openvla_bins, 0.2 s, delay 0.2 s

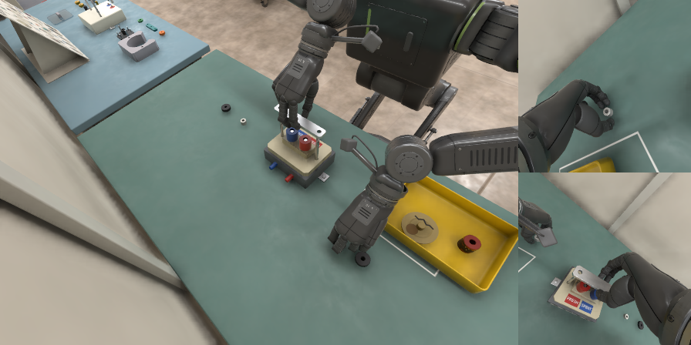R 91 -121 601, 13 55 83, -72 63 -30, 19, tips 14 29 124, 24 63 125, 7 63 125, -10 43 56, -22 42 51. L 192 139 592, 13 54 83, 71 -63 30, 28, tips 15 -25 124, 23 -68 125, 7 -68 125, -10 -40 66, -22 -39 59. Base. Camera 606, -13 -55 -83

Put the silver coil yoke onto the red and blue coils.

128 130 131 128 128 128 10 128 128 128 128 128 128 128 128 128 128 128 128 128 128 128 128 128 128 128 128 128 73 128 128 128 128 128 128 128 128 128 128 128 128 128 128 128 128 128 128
